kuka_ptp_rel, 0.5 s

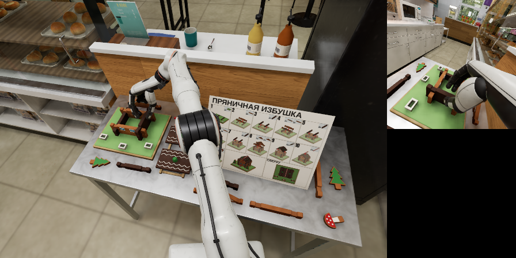R joints -11 59 47 22 91 -98, 715 322 109, -30 19 -93, 26 96 11, 25, tips 21 44 177, 34 89 178, 9 90 178, -14 57 94, -30 56 85. Torso joints 528. Base. Camera 60 41 837, 60 6 -80, -2 -100 -9

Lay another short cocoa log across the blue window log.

PTP_REL {A1 0.04, A2 -1.74, A3 -4.41, A4 -3.21, A5 5.42, A6 2.39}
GRIP(24.5)
